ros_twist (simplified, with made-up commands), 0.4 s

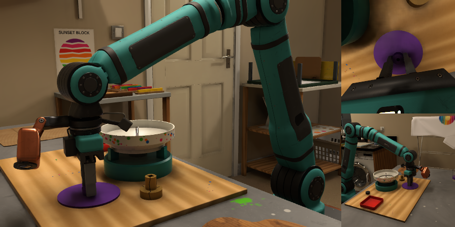R 717 -285 31, -1 0 -100, 54 84 0, 29. Camera 1222 253 316, -83 -54 -18, -54 84 -2

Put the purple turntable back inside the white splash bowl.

twist: {linear: {x: -0.001, y: -0.001, z: 0.136}, angular: {x: 0.00, y: 0.00, z: 0.00}}
gripper: {position: 0.023}
